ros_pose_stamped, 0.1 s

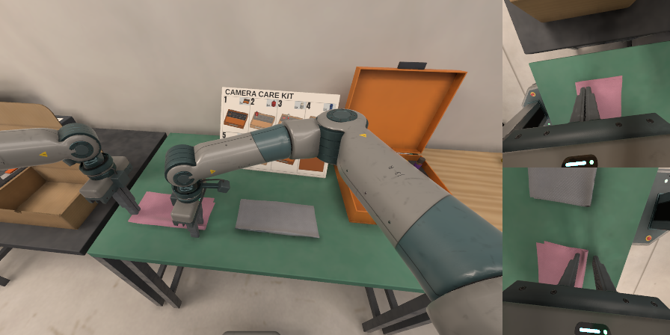R 449 164 15, 2 7 -100, -99 11 -1, 32. L 499 367 33, -1 -8 -100, 99 -10 0, 1. Base. Head 0 44. Camera 137 3 562, 72 0 -69, 0 -100 0
right_pose: {position: {x: 0.4489, y: 0.1640, z: 0.0150}, orientation: {x: -0.669, y: 0.743, z: 0.022, w: 0.031}}
right_gripper: {position: 0.0322}
left_pose: {position: {x: 0.4989, y: 0.3669, z: 0.0335}, orientation: {x: 0.742, y: 0.669, z: -0.029, w: 0.026}}
left_gripper: {position: 0.0010}
base: {forward: 0.0000, left: 0.0000, turn_left: 0.000}
head: {pan: -0.001, tilt: 0.760}

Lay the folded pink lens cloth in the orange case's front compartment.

right_pose: {position: {x: 0.4558, y: 0.1628, z: 0.0120}, orientation: {x: -0.668, y: 0.743, z: 0.028, w: 0.030}}
right_gripper: {position: 0.0215}
left_pose: {position: {x: 0.4991, y: 0.3672, z: 0.0335}, orientation: {x: 0.742, y: 0.669, z: -0.030, w: 0.026}}
left_gripper: {position: 0.0055}
head: {pan: -0.003, tilt: 0.758}
